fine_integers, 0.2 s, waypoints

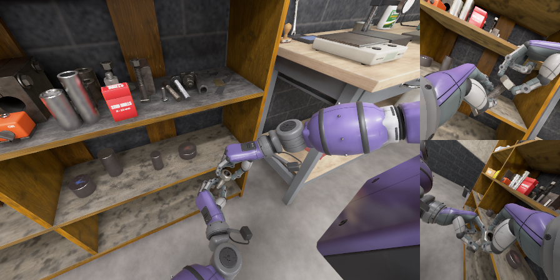R 449 -284 640, 19 32 -93, 57 74 37, 21, tips 16 22 125, 16 71 126, 6 45 63, -10 43 56. L 460 -266 584, 48 -81 -33, -86 -37 -35, 12, tips 16 -32 124, 23 -59 125, 7 -59 125, -10 -43 56. Head -36 42. Camera 215 -49 1083, 60 -44 -67, -59 -81 0
44940,-28450,64050,9545,28582,5638,2065,1583,2239,12460,1551,7067,12577,649,4541,6267,-985,4282,5572,46026,-26571,58424,17480,-14892,15386,1241,1552,-3169,12367,2298,-5911,12500,699,-5909,12481,-983,-4316,5596,-6316,7347

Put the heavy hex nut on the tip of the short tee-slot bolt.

44843,-28503,63961,2099,29304,5049,3110,1535,1341,12459,1550,7877,12577,649,4391,6817,-985,4132,6072,45983,-26620,58555,17459,-14898,15395,0,1826,-5592,11419,2182,-4690,12040,545,-4904,12010,-982,-4324,5598,-6310,7342
